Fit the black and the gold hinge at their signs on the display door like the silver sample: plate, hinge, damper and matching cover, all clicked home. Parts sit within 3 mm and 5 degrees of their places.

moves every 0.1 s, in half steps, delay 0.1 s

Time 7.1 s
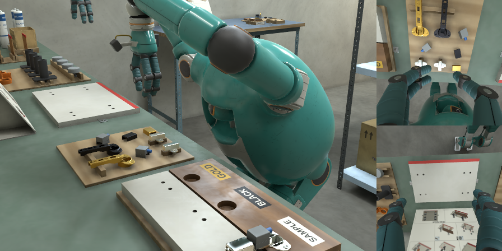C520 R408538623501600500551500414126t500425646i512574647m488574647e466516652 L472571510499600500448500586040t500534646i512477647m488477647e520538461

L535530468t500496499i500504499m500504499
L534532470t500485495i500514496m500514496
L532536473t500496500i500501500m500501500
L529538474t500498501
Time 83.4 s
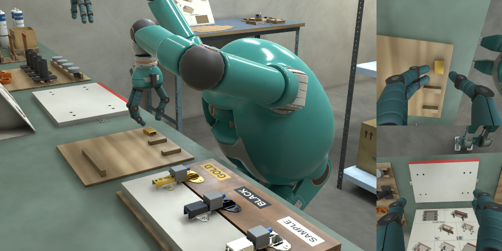C520 R408538624501600500551500414126t500425646i512574647m488574647e466516651 L471598533500600500583500556036t500527645i512474646m488474647e506549468

L499532502
L500530500
L500522500
L500512500
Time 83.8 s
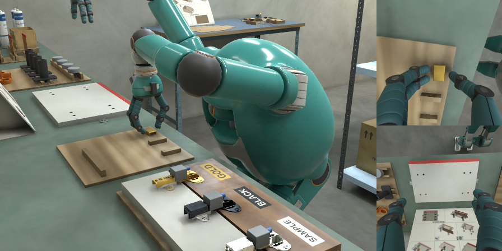C520 R408538623501600500551500414126t500425646i512574647m488574647e466516651 L470605533500600500582500557036t500527645i512474646m488474647e505552468

hold
L500502500
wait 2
Lt500492500i500508500m500508500
Lt500489500i500511500m500512500
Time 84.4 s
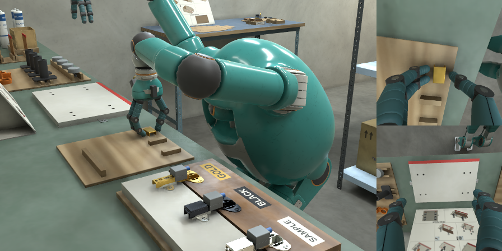C520 R408538623501600500551500414126t500425646i512574647m488574647e466516651 L470606533500600500582500557036t500527645i512474646m488474647e505553468

Lt500494500i500504500m500505500
Lt500496499i500503499m500504499
Lt500493497i500505498m500506498
Lt500489496i500509497m500509497
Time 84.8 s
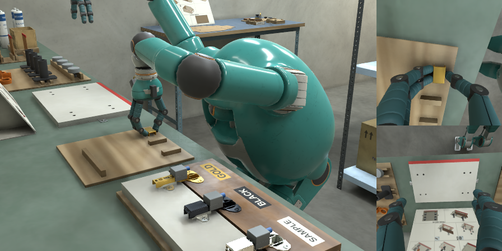C520 R408538624501600500551500414126t500425646i512574647m488574647e466516651 L470606533500600499582500557022t500519645i512481646m488480647e505553468

L500492500
L501474498i500509498m500509498
L501452491502494501500
L504432476500488500500e527464489
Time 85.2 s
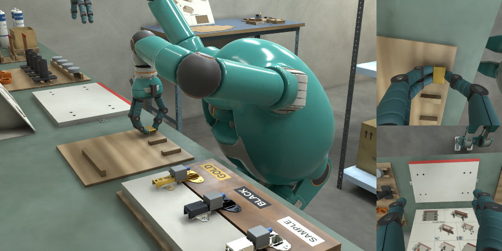C520 R408538623501600500551500414126t500425646i512574647m488574647e466516651 L470604533500600500582500557019t500518645i512482646m488482646e505552468

L508424452500478500500e542458480
L511428426500466500500
L516446400499452502500
L519472381497442501500
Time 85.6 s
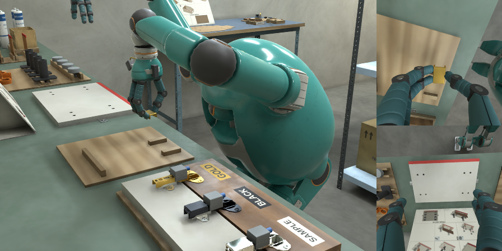C520 R408538624501600500551500414126t500425646i512574647m488574647e466516652 L472589523500600500572500570019t500518645i512482646m488482647e514544463

L522490368498438499500e591504442
L523500364498436499500e594508449
L523502364497434501500e590510459
L522500366497434501500e580516466
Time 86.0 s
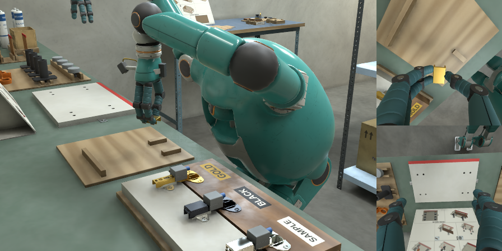C520 R408538623500600500551500414126t500425646i512574647m488574647e466516652 L477585496500600500534500594019t500518645i512482646m488482647e533545451

L521498367497436501500e571512475
L523502364498436499500e564510483
L520508372498438499500
L518516382498444499500
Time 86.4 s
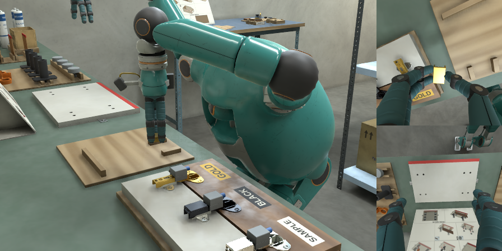C520 R408538623500600500551500414126t500425646i512574647m488574647e466516652 L482585466500600499485501599019t500518645i512482646m488482647e549548445

L514524406497456501500
L511532433497468501500
L506530461498480499500
L503524481498490499500
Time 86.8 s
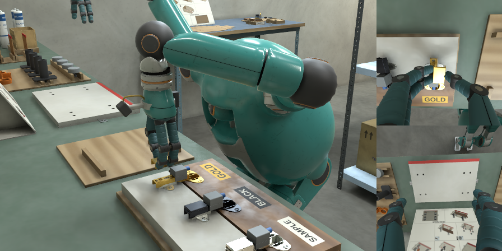C520 R408538623500600500551500414126t500425646i512574647m488574647e466516652 L485590445501600499452502588019t500518645i512482646m488482647e556551443

L499514494
hold
hold
hold
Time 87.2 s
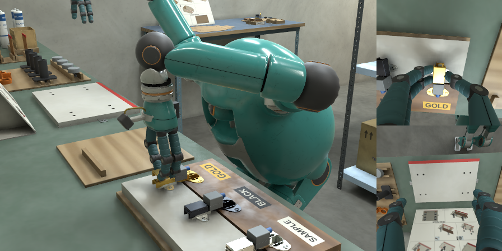C520 R408538623501600500551500414126t500425646i512574647m488574647e466516652 L486594443501600498448502586019t500518645i512482646m488482647e557552442

L500500500
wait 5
L500502500
L502504501
L502508501
L500508500
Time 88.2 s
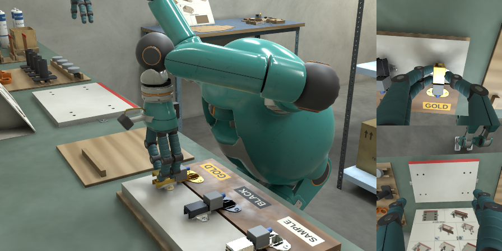C520 R408538623501600500551500414126t500425646i512574647m488574647e466516652 L486594443501600498449503586019t500518645i512482646m488482647e557552442

L500510500
L500508500
L500506500
hold
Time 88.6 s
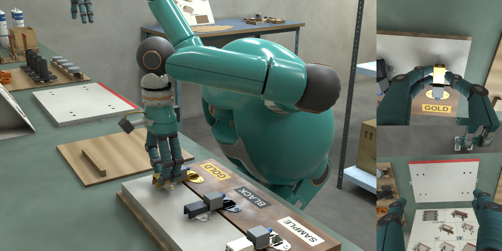C520 R408538623501600500551500414126t500425646i512574647m488574647e466516652 L486596443501600498449503586019t500518645i512482646m488482647e558553442

hold
hold
L500504500t500481491i500516493m500516493
L500510500t500468482i500526487m500526487
L500516500t500464477i500531484m500531484
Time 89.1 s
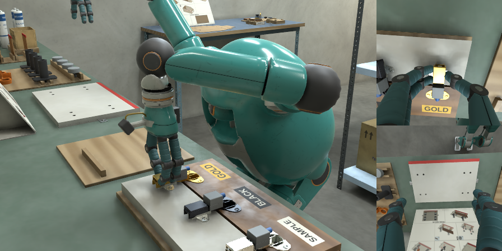C520 R408538624501600500551500414126t500425646i512574647m488574647e466516652 L486597443501600498449503586018t500518645i512483646m488482646e558553442

L500520500t500463477
L500524500
L501528498t500464477i500530485
L501528498
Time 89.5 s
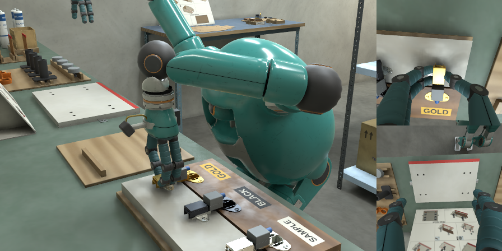C520 R408538624500600500551500414126t500425646i512574647m488574647e466516652 L486598443501600497448503586016t500516644i512483645m488483646e558554442

L501526498
L501516498
L501506498
L501502498
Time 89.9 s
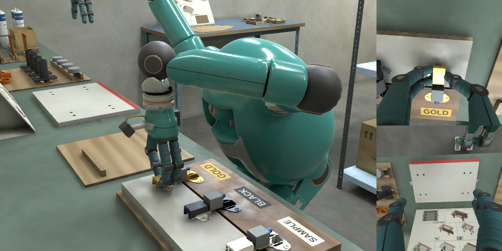C520 R408538624501600500551500414126t500425646i512574647m488574647e466516652 L486598443501600497448503586016t500516643i512483645m488483646e558554442

L500500500
L500498500
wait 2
L501500498t500480491i500516494m500516494
L501502498t500501500i500501500m500501500
Lt500501500i500499500m500499500
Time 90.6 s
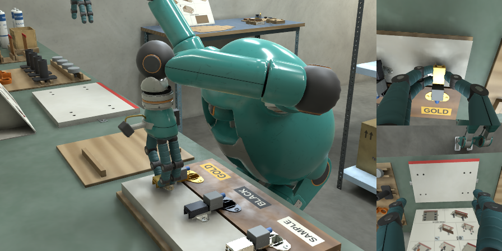C520 R408538624501600500551500414126t500425646i512574647m488574647e466516652 L486597443501600498449503586017t500517644i512483646m488482646e558554442

L500500500t500502500i500497500m500497500
Lt500502500i500496500m500496500
L500496500t500508500i500491500m500491500
L500478500t500514500i500488500m500488500e498488503
L502458501t500511501e498480506
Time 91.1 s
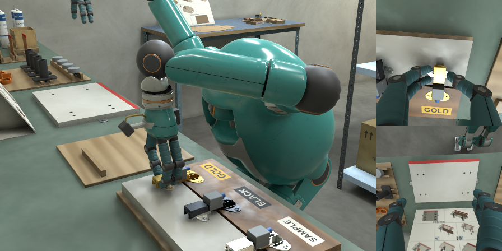C520 R408538623501600500551500414126t500425646i512574647m488574647e466516652 L486597443502600498448503586032t500525644i512475646m488475646e558554442

L504438505
L510426507
L516420508t500501500i500498500
L521426512t500501500
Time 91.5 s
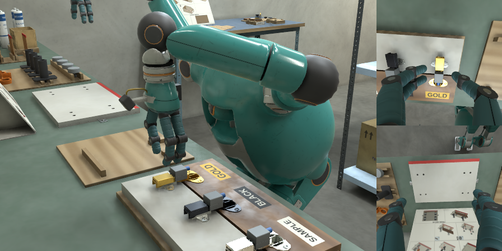C520 R408538624501600500551500414126t500425646i512574647m488574647e466516652 L487583444501600498449502586048t500533645i512468646m488468646e557549443

L519442510
L516460508
L508480506
hold
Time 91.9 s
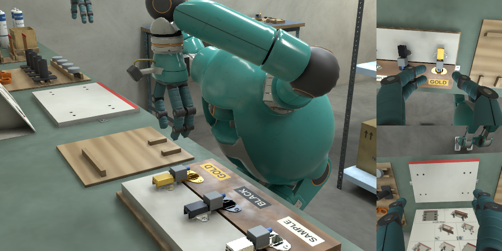C520 R408538624501600500551500414126t500425646i512574647m488574647e466516652 L491571446501600498448502586049t500534645i512467646m488468646e557546445

hold
L500500500
hold
hold
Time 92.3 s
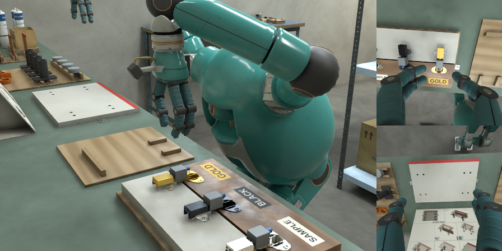C520 R408538623501600500551500414126t500425646i512574647m488574647e466516652 L491571446501600498448502586049t500534645i512467646m488468646e557546445

hold
hold
hold
hold
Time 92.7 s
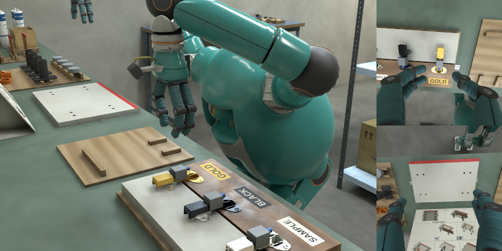C520 R408538623501600500551500414126t500425646i512574647m488574647e466516652 L491571446501600498448502586049t500534645i512467646m488468646e557546445

done
